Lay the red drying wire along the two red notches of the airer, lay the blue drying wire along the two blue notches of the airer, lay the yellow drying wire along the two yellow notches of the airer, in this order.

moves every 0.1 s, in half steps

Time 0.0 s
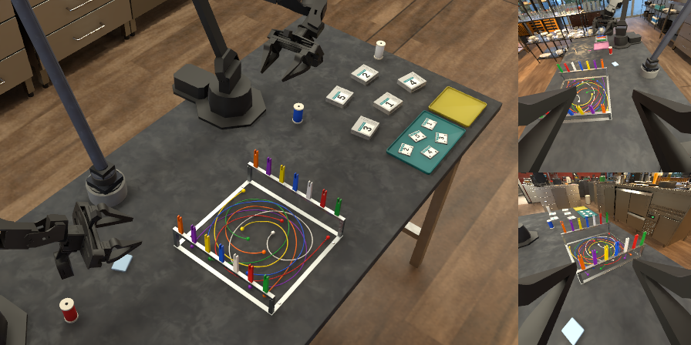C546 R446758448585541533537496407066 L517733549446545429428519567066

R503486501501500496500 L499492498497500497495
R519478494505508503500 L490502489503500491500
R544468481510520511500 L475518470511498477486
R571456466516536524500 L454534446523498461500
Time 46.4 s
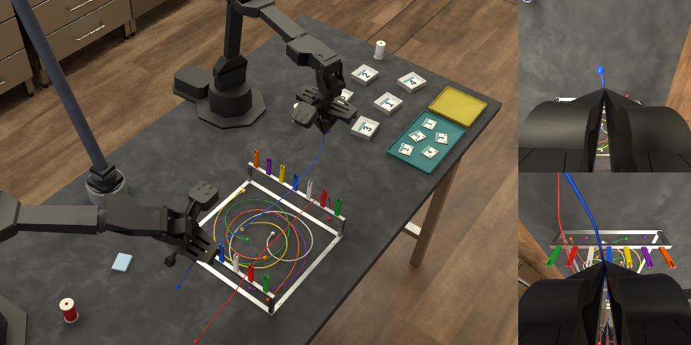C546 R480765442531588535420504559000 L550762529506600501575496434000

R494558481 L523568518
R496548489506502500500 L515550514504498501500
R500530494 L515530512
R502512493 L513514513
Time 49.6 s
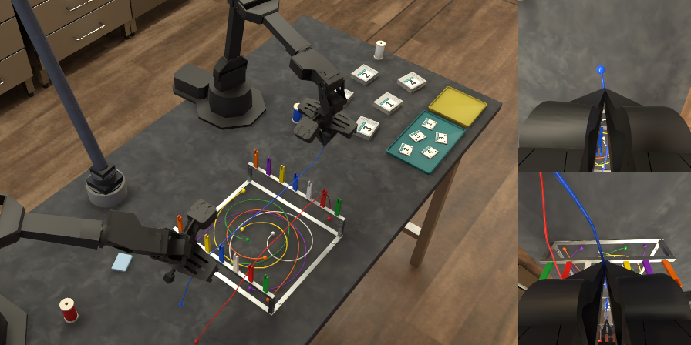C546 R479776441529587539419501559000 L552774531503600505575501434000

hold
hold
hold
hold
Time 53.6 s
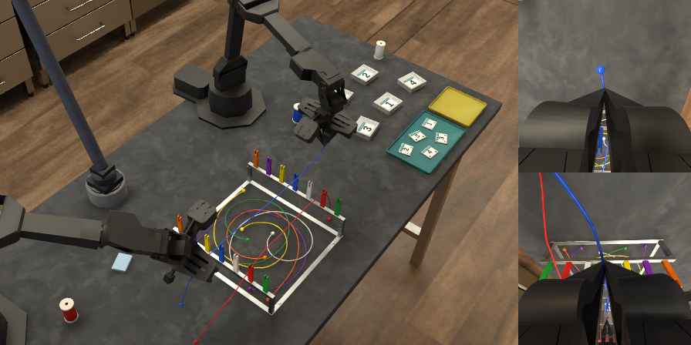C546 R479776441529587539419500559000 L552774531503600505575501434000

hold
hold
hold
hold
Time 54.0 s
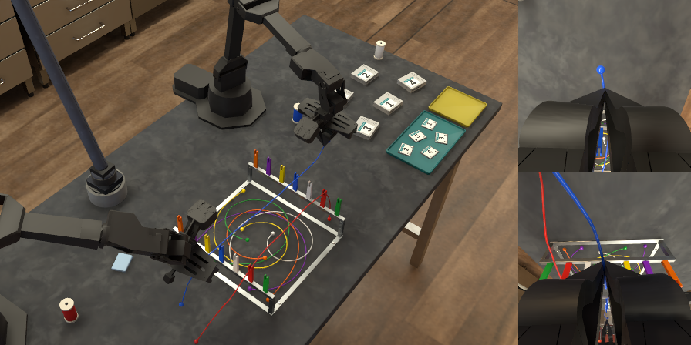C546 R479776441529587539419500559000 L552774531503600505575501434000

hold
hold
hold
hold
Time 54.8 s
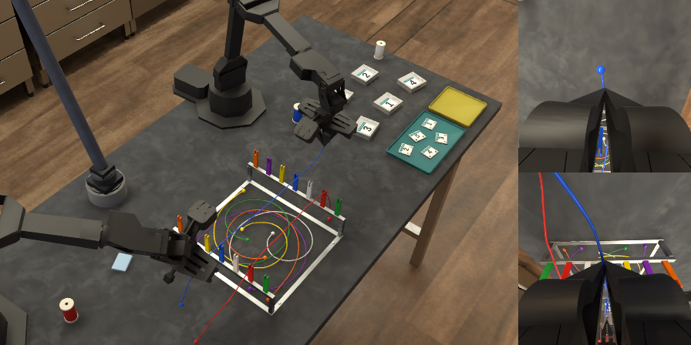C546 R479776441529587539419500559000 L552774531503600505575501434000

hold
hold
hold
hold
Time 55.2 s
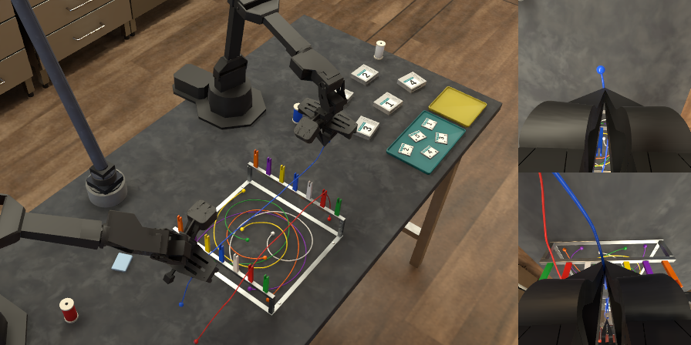C546 R479776441529587539419500559000 L552774531503600505575501434000

hold
hold
hold
hold
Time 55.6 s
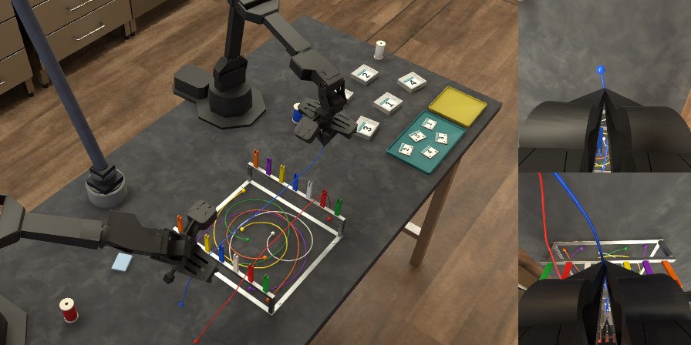C546 R479776441529587539419500559000 L552774531503600505575501434000

hold
hold
hold
hold
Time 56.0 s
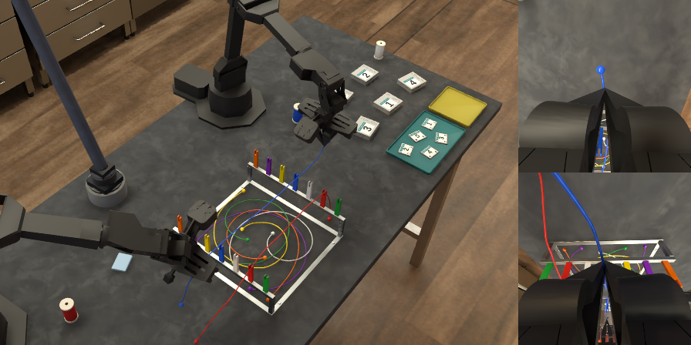C546 R479776441529587539419500559000 L552774531503600505575501434000

hold
hold
hold
hold
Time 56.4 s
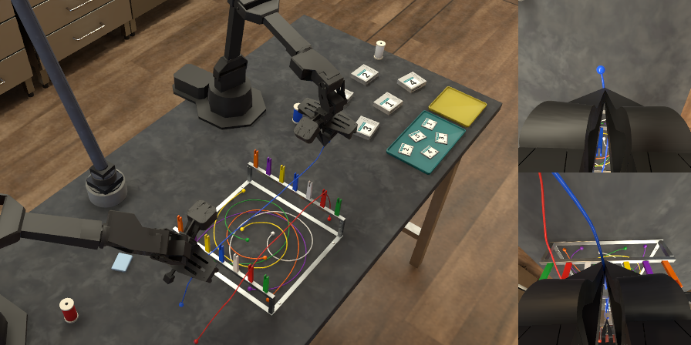C546 R479776441529587539419500559000 L552774531503600505575501434000

hold
hold
hold
hold
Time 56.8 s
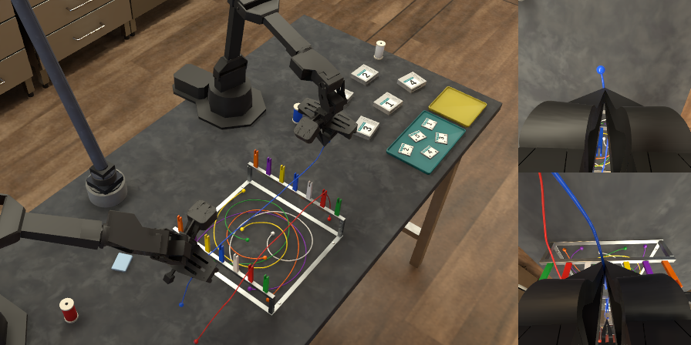C546 R479776441529587539419500559000 L552774531503600505575501434000

hold
hold
hold
hold
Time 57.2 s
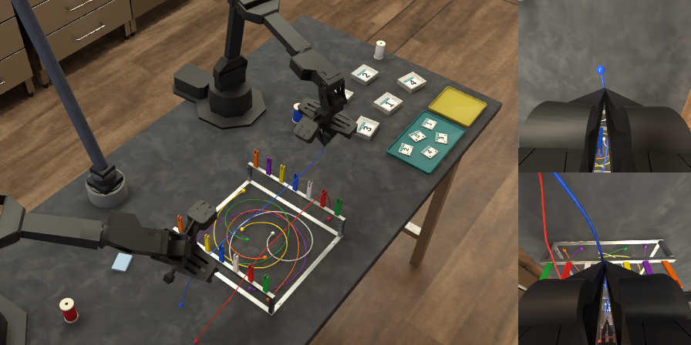C546 R479776441529587539419500559000 L552774531503600505576501434000

hold
hold
hold
hold
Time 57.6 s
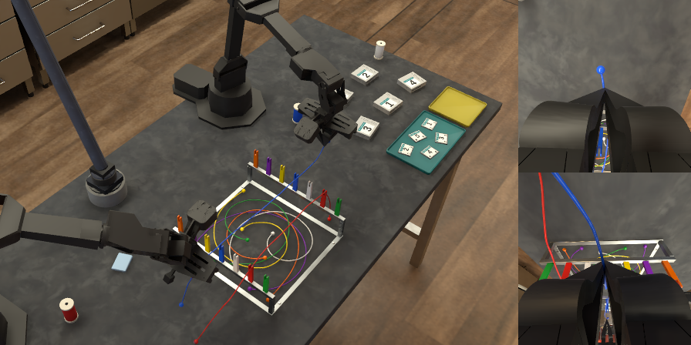C546 R479776441529587539419500559000 L552774531503600505576501434000

hold
hold
hold
hold
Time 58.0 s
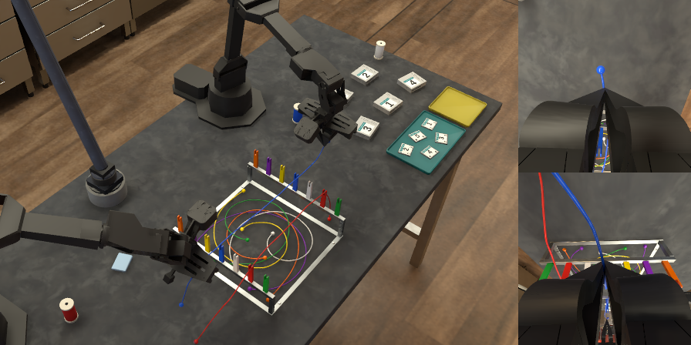C546 R479776441529587539419500559000 L552774531503600506576501434000

hold
hold
hold
hold
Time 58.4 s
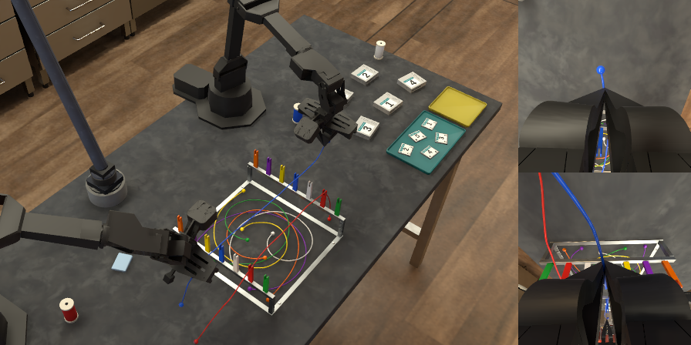C546 R479776441529587539419500559000 L552774531503600506576501434000

hold
hold
R504494494 L506480506
R503502497 L503472508497498497500
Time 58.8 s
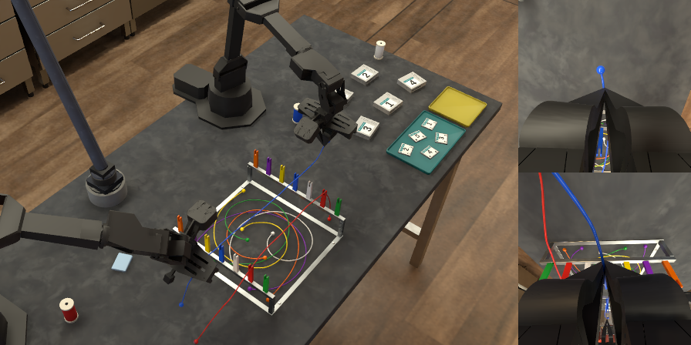C546 R479776441529587539419500559000 L552774531503600506576501434000

R500512500 L501468510
R499520503 L502466512
R499522496 L508466516
R497520486499500498500 L511468521496498493500
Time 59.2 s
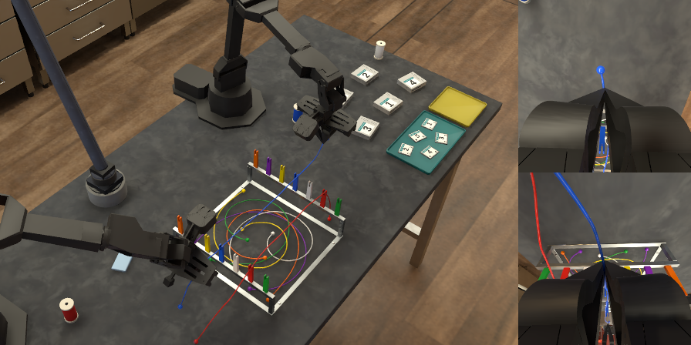C546 R479780442530587539420501560000 L551773532503600506576502435000

R499516479497502499500 L515472525498498494500
R497514473496502499500 L519472525499496492500
R499510471 L522474527
R500506468 L524476528
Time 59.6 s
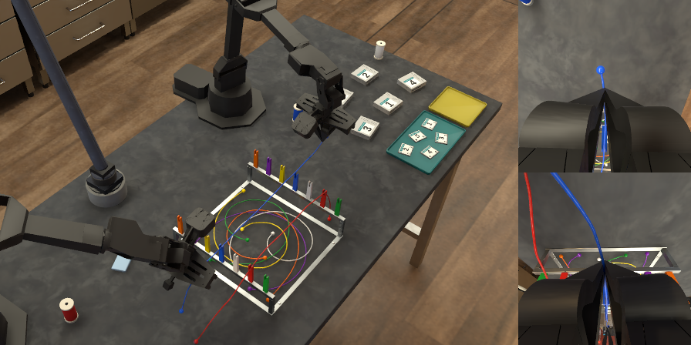C546 R478783441529587539419501559000 L550772533503600506575502434000

L526478527501494491500
R501502470 L526478527
hold
hold
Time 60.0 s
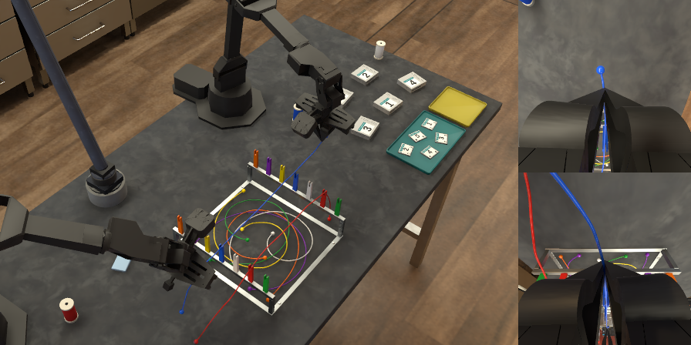C546 R478783441529587539419502558000 L550772533503600506575502434000

hold
hold
hold
hold
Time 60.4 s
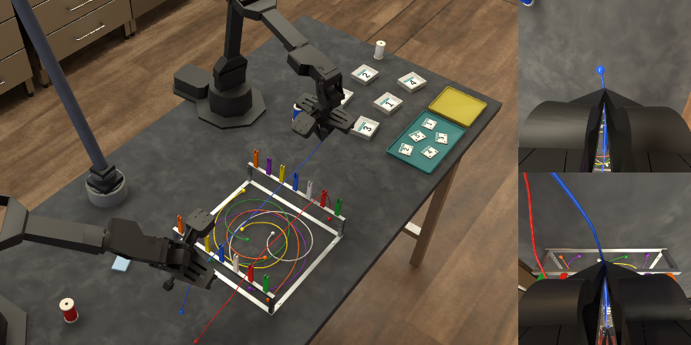C546 R478783441530587539419502558000 L550772533503600506575502434000

hold
hold
hold
hold
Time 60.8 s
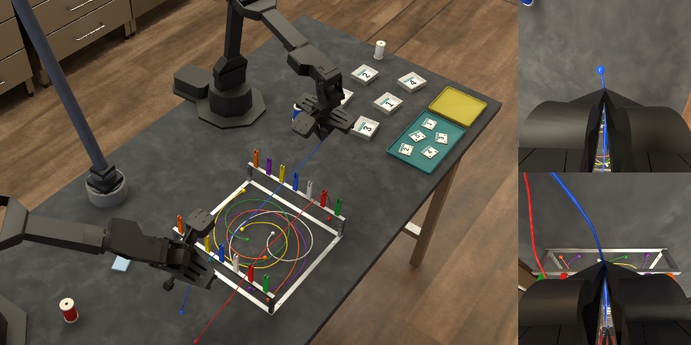C546 R478783441529587539419502558000 L550772533503600506575502434000

hold
hold
hold
hold
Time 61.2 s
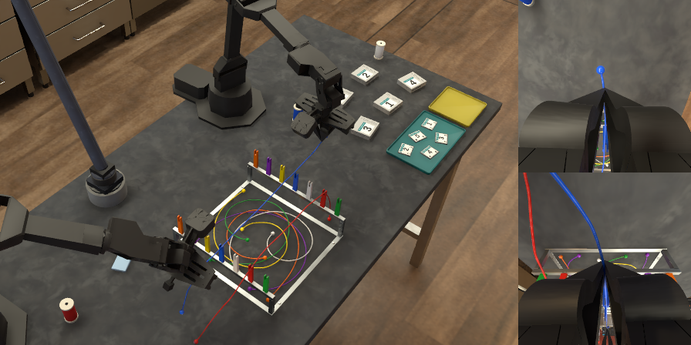C546 R478783441529587539419502558000 L550772533503600506575502434000

hold
hold
hold
hold
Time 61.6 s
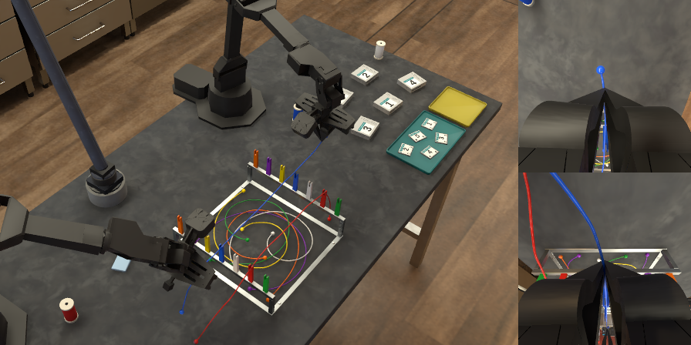C546 R478783441529587539419502558000 L550772533503600506575502434000

hold
hold
hold
hold
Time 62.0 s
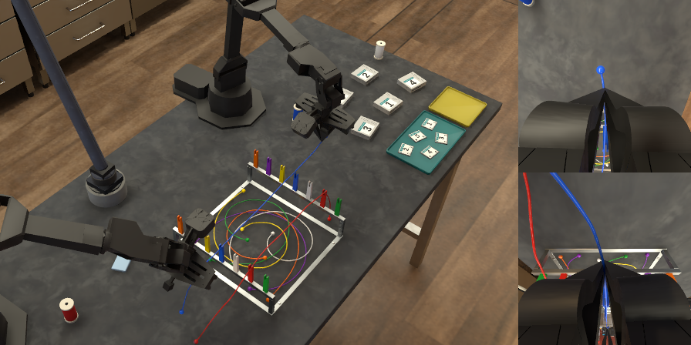C546 R478783441529587539419502558000 L550772533503600506575502434000

hold
hold
hold
hold
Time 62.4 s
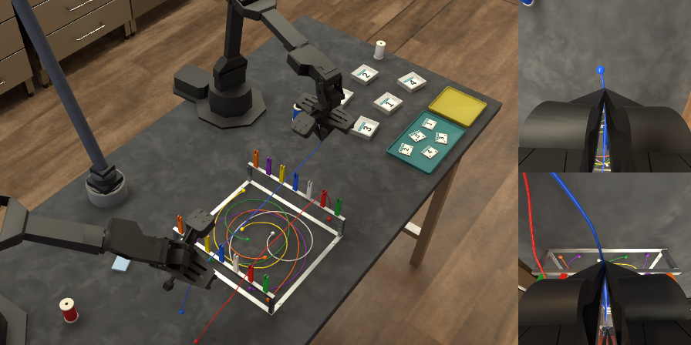C546 R478783441529587539419502558000 L550772533503600506575502434000

hold
hold
hold
hold
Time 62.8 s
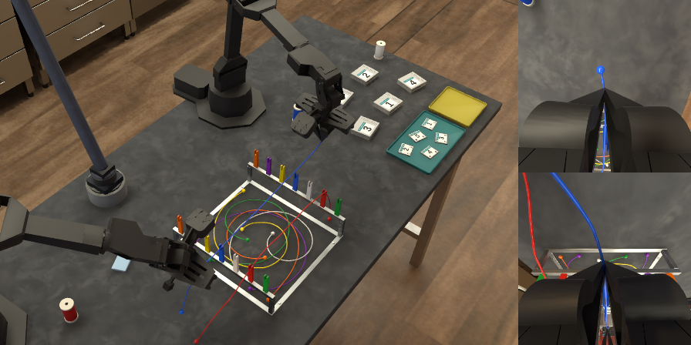C546 R478783441529587539419502558000 L550772533503600506575502434000

hold
hold
hold
hold
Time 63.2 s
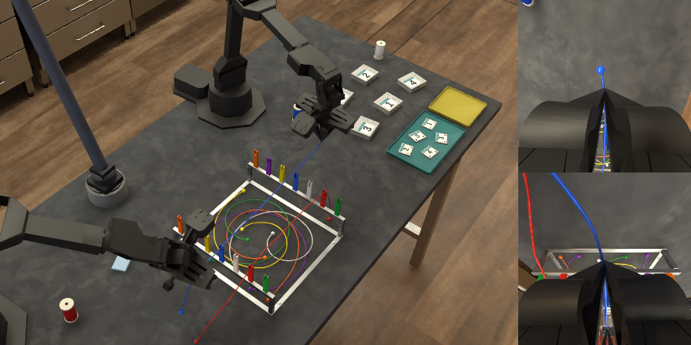C546 R478783441529587539419502558000 L550772533503600506575502434000

L530480526
L531490523
L535502522502494493500
L537510521
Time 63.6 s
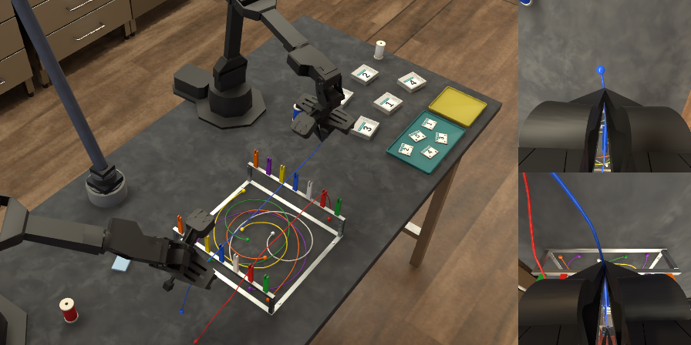C546 R478783441529587539419502558000 L550772533504600506575501434000

L535514522
L533516523503492495500
L533516523
L534516525
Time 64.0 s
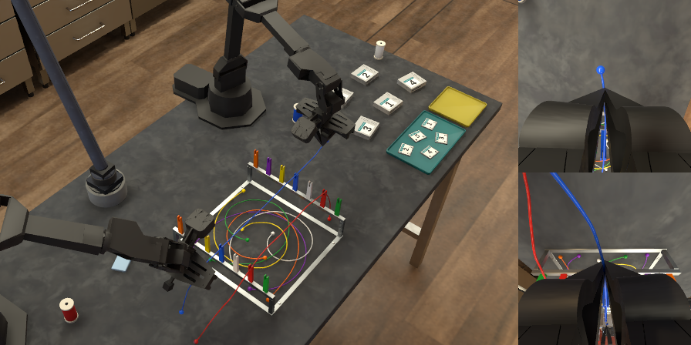C546 R478783441529587539419502558000 L551775533504600506575501433000

L534518525
L532518525
L531516523
L529510524
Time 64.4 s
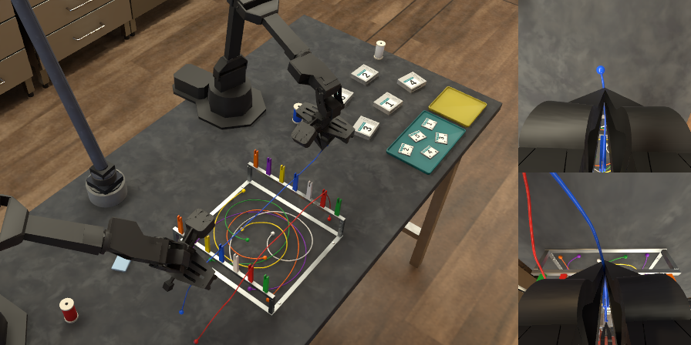C546 R478783441529588539419502558000 L551779533504600506575501434000

hold
L529500524
hold
hold
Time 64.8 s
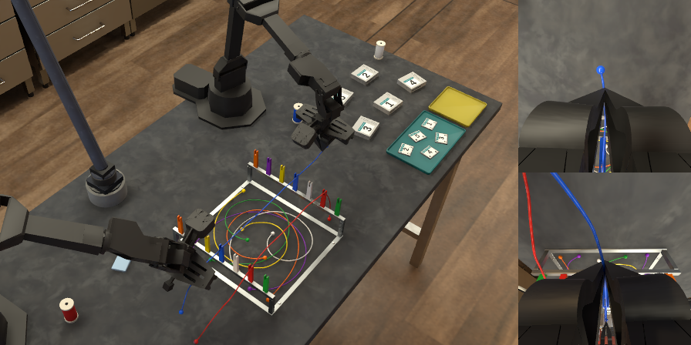C546 R478783441529588539419501558000 L551780533504600506575501434000

hold
hold
hold
hold
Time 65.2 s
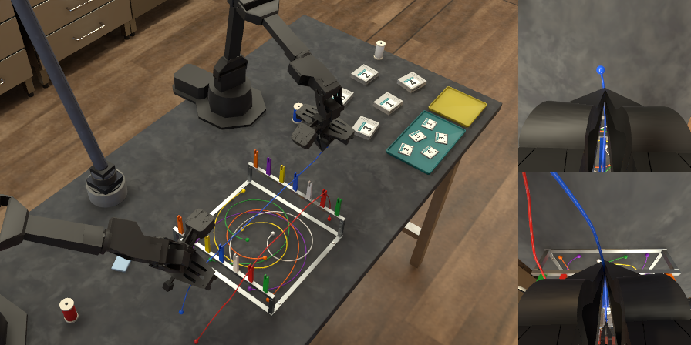C546 R478783441529588539419501558000 L551780533504600506575501434000

hold
hold
hold
hold
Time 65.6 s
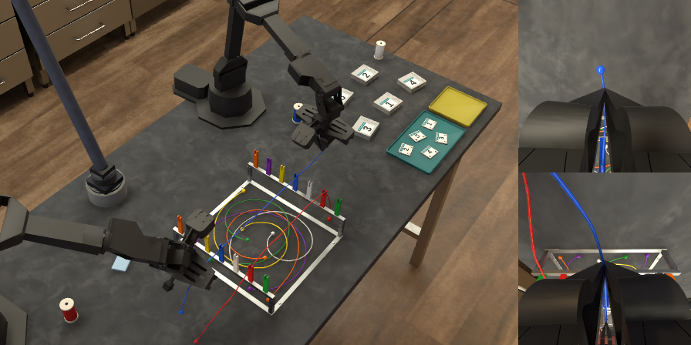C546 R478783441529588539419501558000 L551780533504600506575501434000

hold
hold
hold
hold
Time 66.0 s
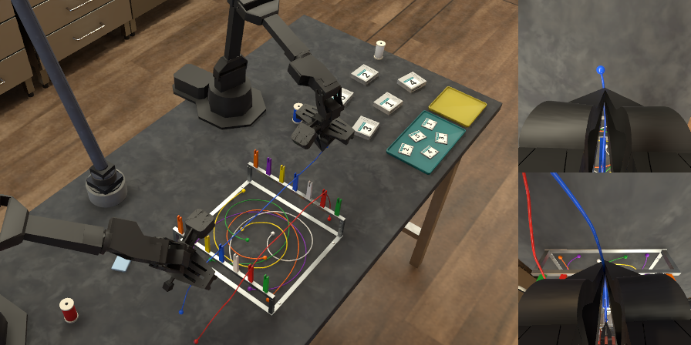C546 R478783441529588539419501558000 L551780533504600506575501434000

hold
hold
hold
hold
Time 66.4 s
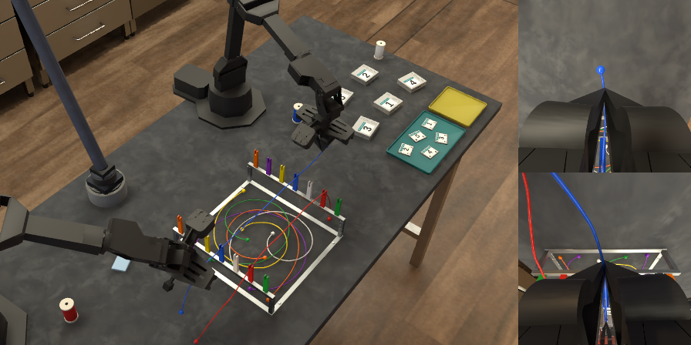C546 R478783441529588539419501558000 L551780533504600506575501434000

hold
hold
hold
hold
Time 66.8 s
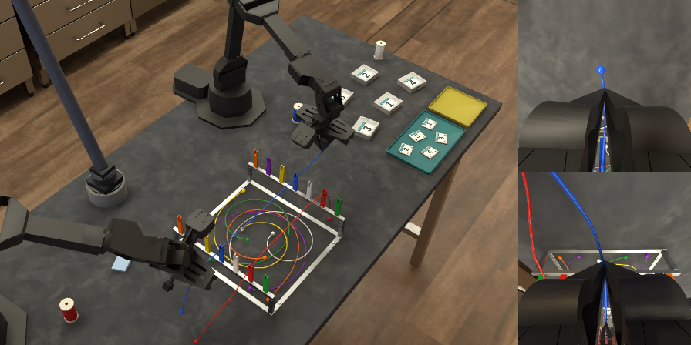C546 R478783441529588539419501558000 L551780533504600506575501434000

hold
hold
hold
hold
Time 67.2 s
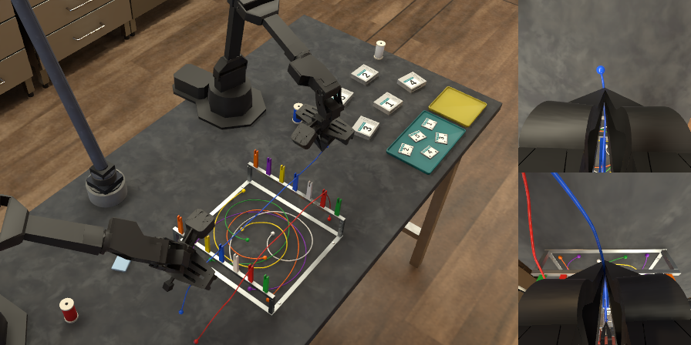C546 R478784441529588539419501558000 L551780533504600506575501434000

hold
R508490480499504498500 L529488522501494496500
R512484492501504497510 L527482523498496494510
R516482497501504497509 L524482521496496495509
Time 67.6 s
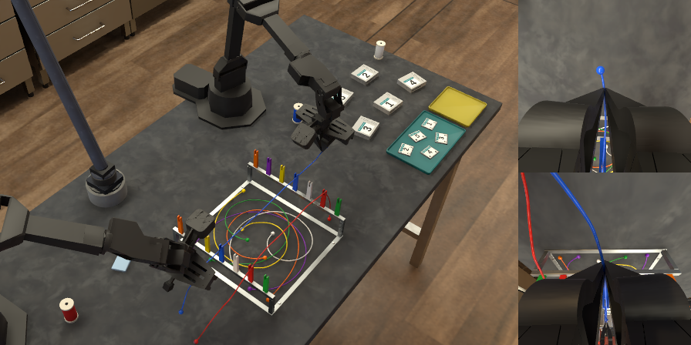C546 R478784441529588539419501559005 L552780533504600506575501434006

R517480501503504495524 L524482521497496497523
hold
L502478499
R514480504
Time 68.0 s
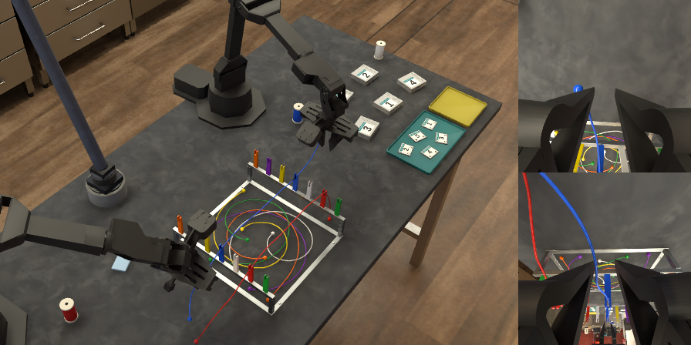C546 R478784441529588539420501559024 L554780536504600507576502435024

R511478503503502495504 L501476497494500496503
R509466497500502494500 L503468495
R507446489 L504454492
R501414483499502492500 L501430491492502494500
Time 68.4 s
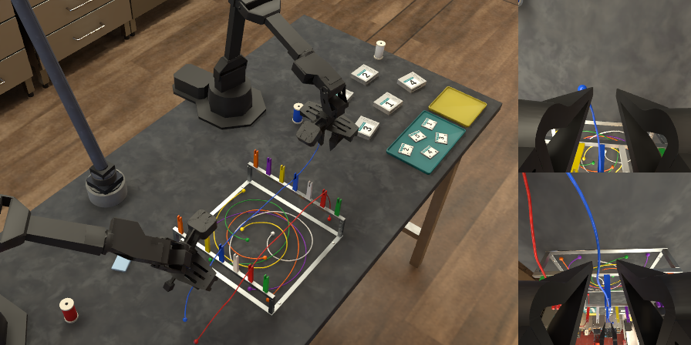C546 R478783441528588538420500560028 L554780536503600507576502435027

R496378476 L498404488492502494500
R494358475 L494392489
R492360475 L492394490
R494390483 L494416489
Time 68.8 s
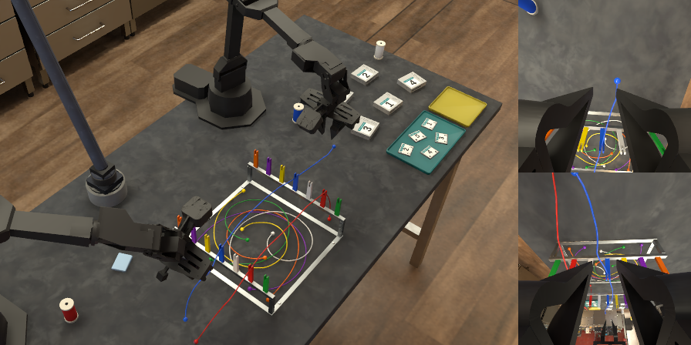C546 R476768438529588538420500560028 L553768535503600507576502435027

R498420488
L499458492
hold
R505460496
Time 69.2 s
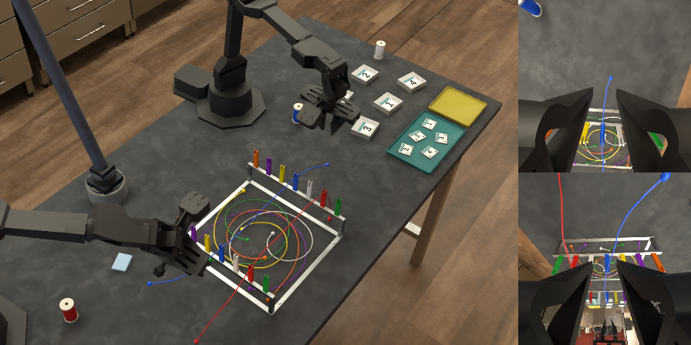C546 R475765437528588538420500560028 L553766535503600507576502435027

hold
hold
hold
hold
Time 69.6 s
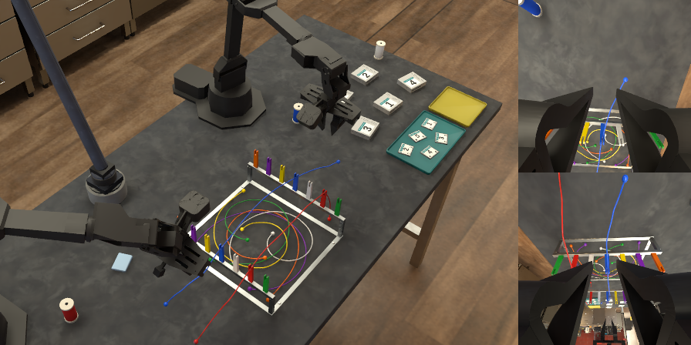C546 R475765437528588538420500560028 L553766535503600507576502435027

hold
hold
hold
hold
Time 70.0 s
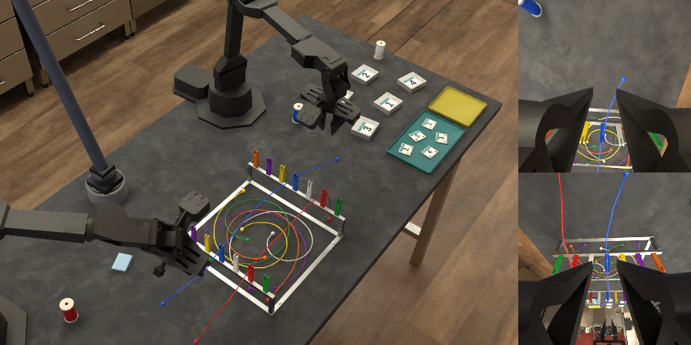C546 R475765437528588538420500560028 L553765535503600507576502435027

hold
hold
hold
hold
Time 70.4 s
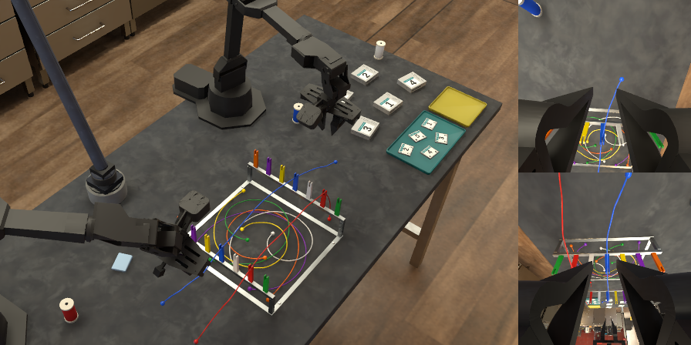C546 R475765437528588538420500560028 L553765535503600507576502435027

hold
hold
hold
hold
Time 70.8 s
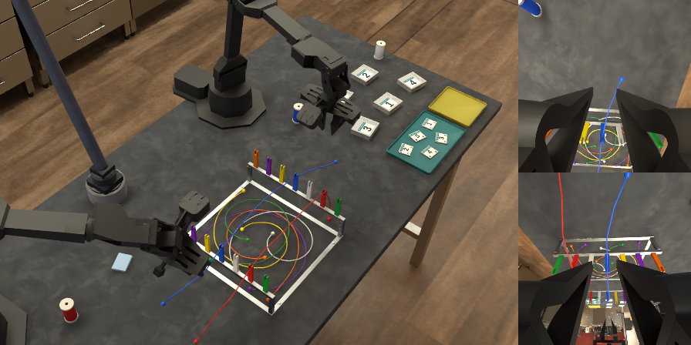C546 R475765437528588538420500560028 L553765535503600507576502435027

R491444511498528501512 L466476482488492496500
R477424525497554509525 L430482467482482496497
R467408541496574512500 L385484448474472498500
R463400548495580510525 L356484435469468502500
